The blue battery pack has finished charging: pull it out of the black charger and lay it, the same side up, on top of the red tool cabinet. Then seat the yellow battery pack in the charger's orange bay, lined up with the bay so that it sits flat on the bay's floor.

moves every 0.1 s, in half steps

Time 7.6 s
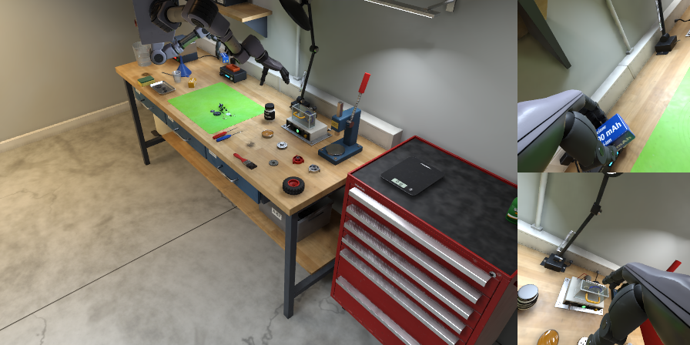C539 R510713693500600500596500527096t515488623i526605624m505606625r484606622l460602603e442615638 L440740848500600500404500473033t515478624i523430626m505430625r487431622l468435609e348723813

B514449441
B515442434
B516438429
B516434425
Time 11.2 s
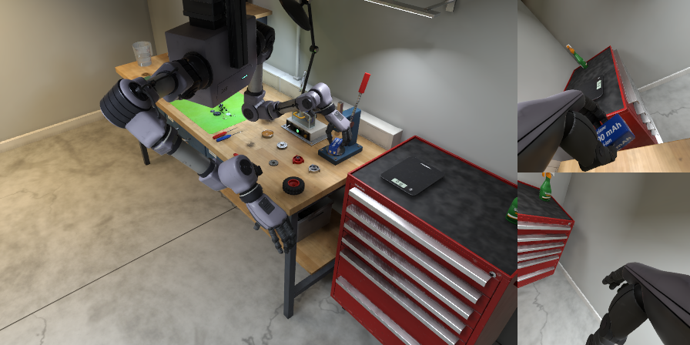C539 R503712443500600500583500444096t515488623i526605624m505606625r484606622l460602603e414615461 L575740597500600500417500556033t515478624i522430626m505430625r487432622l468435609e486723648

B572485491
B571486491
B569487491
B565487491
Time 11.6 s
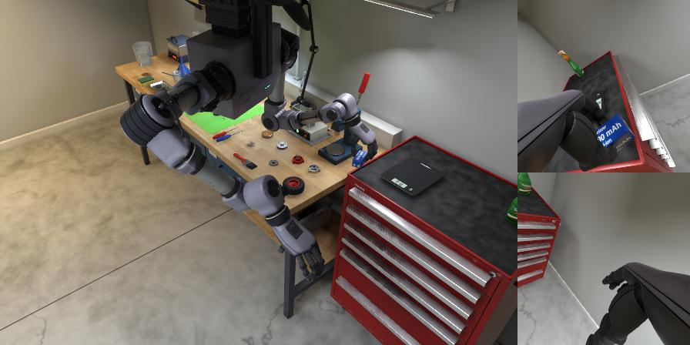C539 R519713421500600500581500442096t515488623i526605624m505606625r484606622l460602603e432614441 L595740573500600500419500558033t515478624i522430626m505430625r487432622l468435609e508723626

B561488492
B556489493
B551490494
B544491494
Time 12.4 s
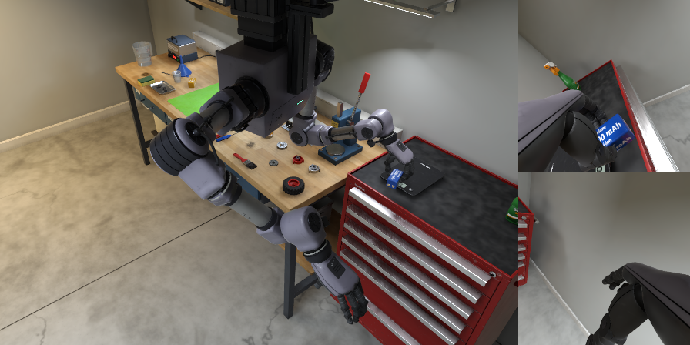C539 R539712393500600500579500439096t515488623i526605624m505606625r484606622l460602603e453614414 L619740542500600500421500561033t515478624i522430626m505430625r487432622l468435609e536723596

B511498498
Lt503475493i499514496m500505499r500505499
hold
hold
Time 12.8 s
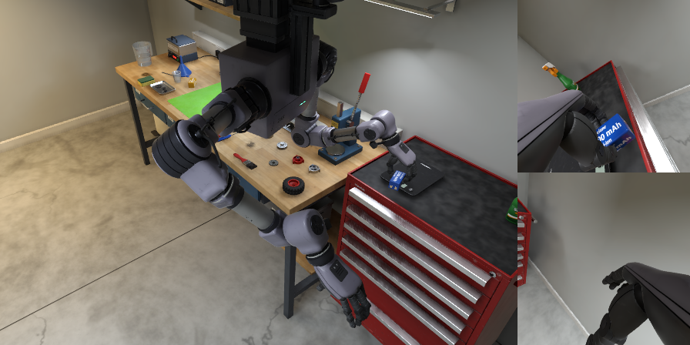C539 R539713392500600500579500439096t515488623i526605624m505606625r484606622l460602603e455614413 L620740541500600500421500561033t515478624i522430625m505430625r487432622l468435609e538723594

hold
hold
L504500500
L518502493
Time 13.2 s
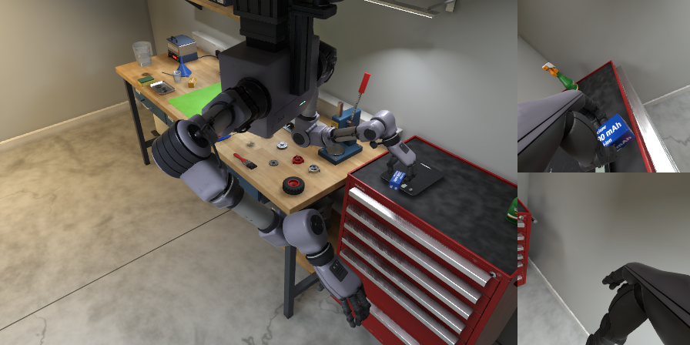C539 R539713392500600500579500439096t515488623i526605624m505606625r484606622l460602603e455614413 L621740541500600500421500561033t515478624i522430625m505430625r487432622l468435609e538723594

L537502484
L562504472
L578508465
L588508462
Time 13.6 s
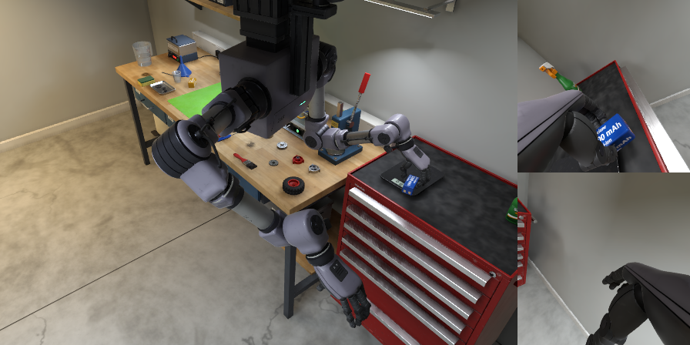C539 R540713392500600500579500439096t515488623i526605624m505606625r484606622l460602603e455615413 L634742535500600500421499561033t515478624i522430625m505430625r487432622l468435609e550724590

L592508460
L594508460
L590512462
L572530469
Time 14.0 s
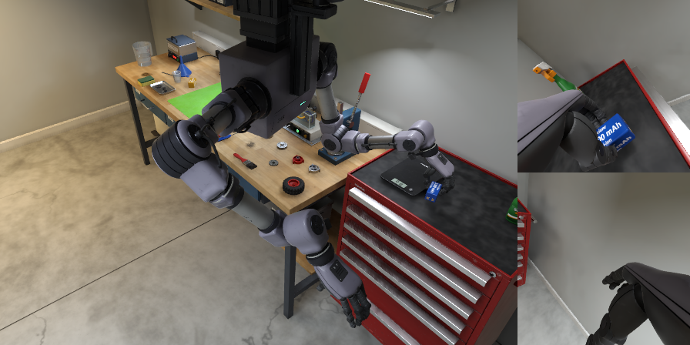C539 R540713392500600500579500439096t515488623i526605624m505606625r484606622l460602603e455615413 L653744527499600500421499561033t515478624i522430625m505430625r487432622l468435609e567721582

L553548477
L525554488
L510548495
L500536500t501475493
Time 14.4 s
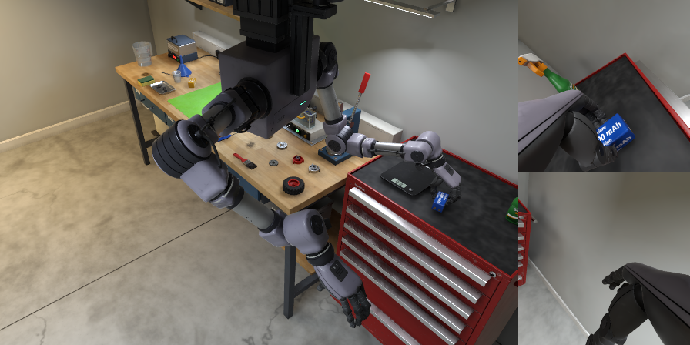C539 R540713392500600500579500439096t515488623i526605624m505606625r484606622l460602603e455614413 L658754525499600500421499561033t515478624i522430625m505430625r487432622l468435609e570720578

L498524500
L498512500
hold
hold
hold
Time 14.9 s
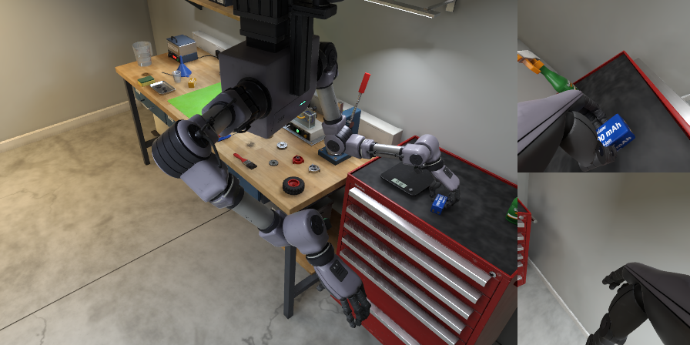C539 R540713392500600500579500439096t515488623i526605624m505606625r484606622l460602603e455614413 L658757525500600500421500561033t515478624i522431625m505430625r487431622l468435609e569721578

L500502500
L500506500
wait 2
Lt501481495i499510497m500504499r500504499
L498502500t500493499i500503499m500501500r500501500
L498500500t500501500i500499500m500499500r500499500
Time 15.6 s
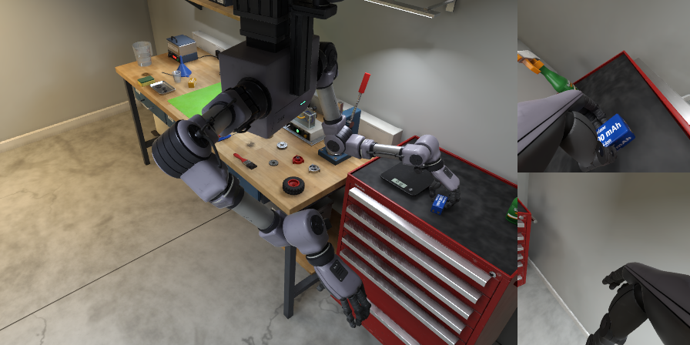C539 R540713392500600500579500439096t515488623i526605624m505606625r484606622l460602603e455614413 L658757525500600500421500561034t515479624i523430625m505430625r487431622l468435609e569721578

Ll500499500
Lt500501500m500499500r500499500l500498500
L500498500i500499500m500499500r500499500
L502480500t500502500i500497500m500497500r500497500l499496500
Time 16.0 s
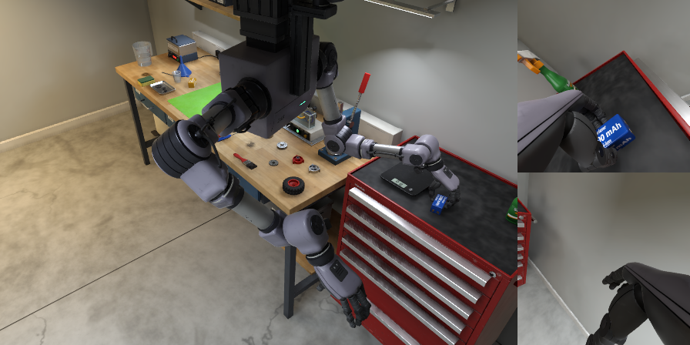C539 R540713392500600500579500439096t515488623i526605624m505606625r484606622l460602603e455614413 L658757525500600500421500561038t514481624i523428625m505429625r487429622l468433609e569721578

L498458502t500506500i501492500m500493500r499492500l498492500
L483444509t500508500i501490500m500491500r499489500l497487500
L459442519t500509500i501489500m500489500r499488500l497488500
L434454528t501507500i501492500m500491500r499491499l498490500
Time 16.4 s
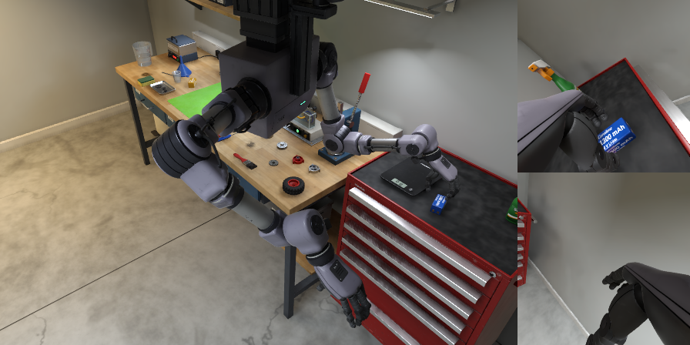C539 R540713392500600500579500439096t515488623i526605624m505606625r484606622l460602603e455614413 L654747526500600500421500561054t514488624i524419625m505419625r486419622l465421610e568721580

L416462538
L408472540l499497500
L406472540t500501500r500499500l500498500
L410472540
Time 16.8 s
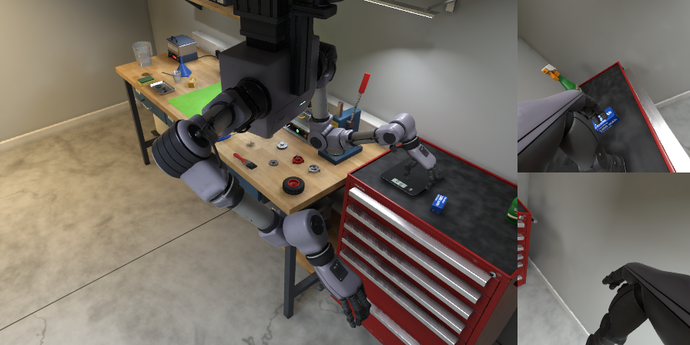C539 R540713392500600500579500439096t515488623i526605624m505606625r484606622l460602603e455614413 L636740534501600500421501561064t515492624i524414625m505414625r486414621l464415610e554723589

L420474535l500499500
L436480528
L455486519
L477492512
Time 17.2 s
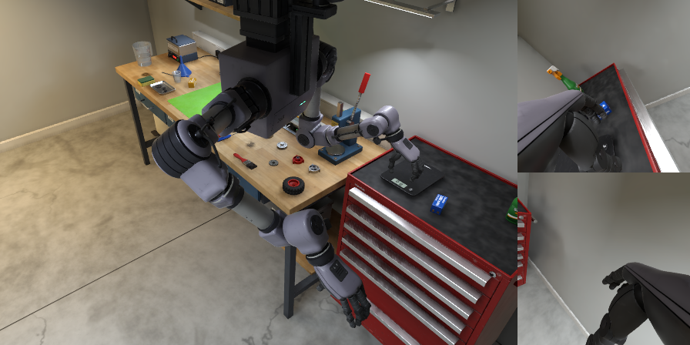C539 R540713392500600500579500439096t515488623i526605624m505606625r484606622l460602603e455614413 L622735541500600500421500561064t515493624i524414625m505414625r486413621l464414610e543723593

hold
L498500500
hold
B499500501
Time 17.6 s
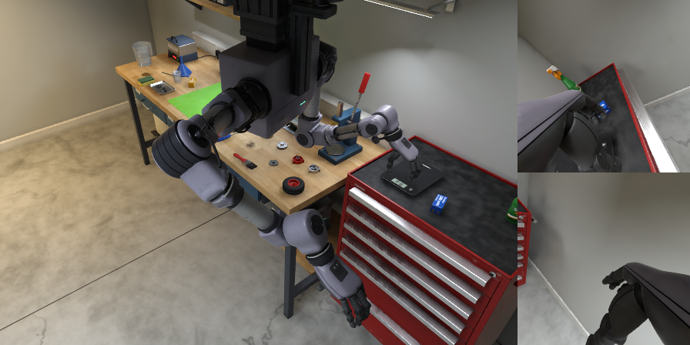C539 R540713392500600500579500439096t515488623i526605624m505606625r484606622l460602603e455614413 L622735541500600500421500561064t515493624i524414625m505414625r486413621l464414610e542723593

B494500504
B484499511
B471498521
B459497530
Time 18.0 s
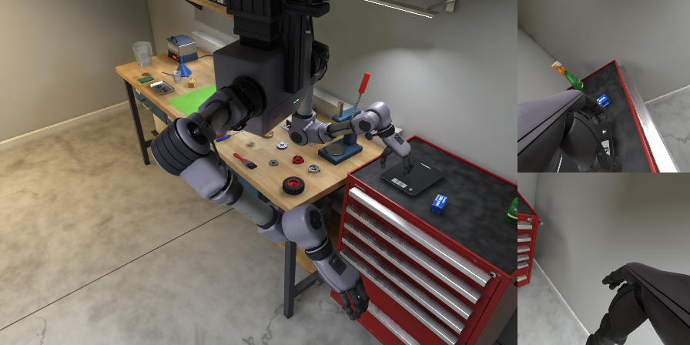C539 R539712396500600500581500441096t515488623i526605624m505606625r484606622l460602603e454614414 L617735547500600500419500559064t515493624i524414625m505414625r486413621l464413610e535723598

L498502502 B450497537
B441496543
B436495546
B433494549
